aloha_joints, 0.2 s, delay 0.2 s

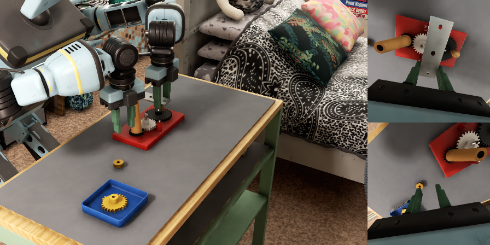R joints 139 28 -88 91 -78 98 -97, 547 -124 917, 0 1 -100, 34 94 1, 34. L joints 143 16 -95 80 -73 93 -117, 559 51 915, -1 1 -100, 1 100 1, 39. Torso joints 269. Base. Camera 1229 -1043 1592, -41 76 -50, 87 49 2
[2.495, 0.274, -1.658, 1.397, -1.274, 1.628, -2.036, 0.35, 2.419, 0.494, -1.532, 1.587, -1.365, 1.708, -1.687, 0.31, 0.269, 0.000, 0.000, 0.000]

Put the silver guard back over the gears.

[2.461, 0.206, -1.702, 1.374, -1.290, 1.558, -2.005, 0.27, 2.366, 0.601, -1.579, 1.625, -1.418, 1.659, -1.895, 0.34, 0.268, 0.000, 0.000, 0.000]
